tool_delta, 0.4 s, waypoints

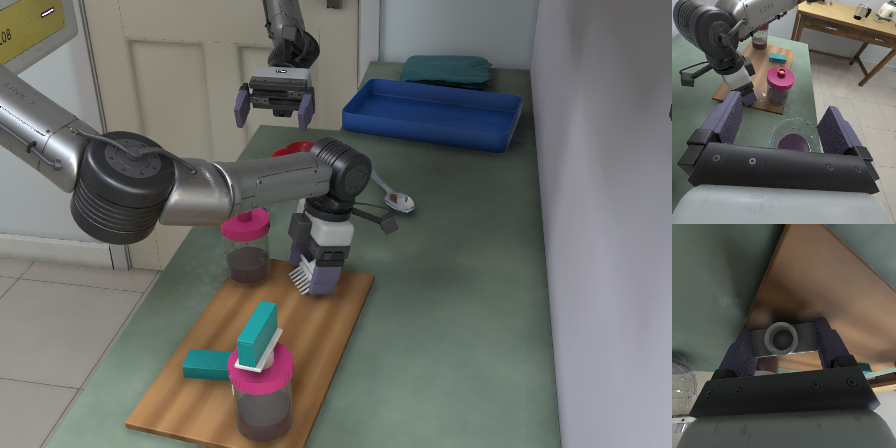R -41 662 936, -23 97 -10, 40 0 -92, 71. L -109 492 1131, -17 26 -95, -98 0 18, 94. Base. Camera 690, 0 53 85, 100 1 0

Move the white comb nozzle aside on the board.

R498500491500500500490 B500500500
